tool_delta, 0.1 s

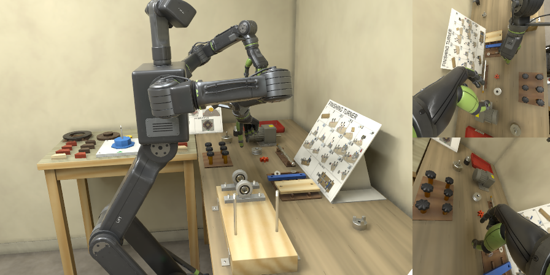R 135 456 1399, 0 100 1, 46 0 89, 30, tips 15 16 124, 15 77 125, 6 44 74, -10 40 66, -22 39 60. L 186 235 1569, -22 94 26, -62 -34 71, 40, tips 15 -19 124, 23 -75 126, 6 -74 125, -10 -41 66, -21 -39 60. Base. Camera 1407, -1 29 96, 100 5 0

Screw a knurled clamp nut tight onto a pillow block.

R498499500500500500501t500499500i500500500m500500500r500500500l500500500 L500497499500500500500t499500500r500500500l500500500 B480513501
